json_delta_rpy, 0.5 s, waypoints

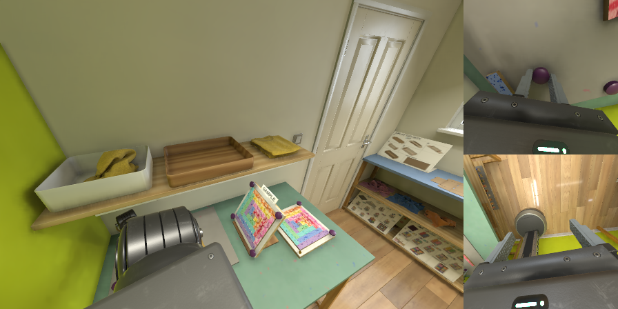R 458 -278 454, 0 0 -100, 0 -100 0, 110. L -92 751 31, 0 0 -100, -61 -79 0, 33. Base. Head 61 28. Camera 94 80 848, 43 77 -47, 87 -49 0

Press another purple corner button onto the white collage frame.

{"right": {"position": {"x": 0.2, "y": -0.5, "z": -0.2}, "rotation": {"roll": 0.0, "pitch": -0.1, "yaw": 0.0}}, "left": {"position": {"x": 86.9, "y": -1.0, "z": 35.8}, "rotation": {"roll": 0.1, "pitch": -0.3, "yaw": -7.5}, "grip": 0.22}, "base": {"forward": -0.2, "left": 0.0, "turn_left": 0.0}, "head": {"pan": -0.1, "tilt": 0.1}}
